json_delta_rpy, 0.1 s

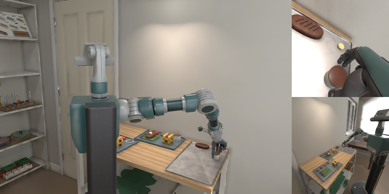R 214 -745 41, 3 1 -100, 58 -82 1, 64, tips 15 7 124, 24 86 126, 6 86 126, -9 41 66, -21 39 60. Base. Camera -922 28 691, 95 -24 -22, -24 -97 3

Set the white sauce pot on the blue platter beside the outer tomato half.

{"arm": {"position": {"x": -0.1, "y": -0.3, "z": -2.4}}}
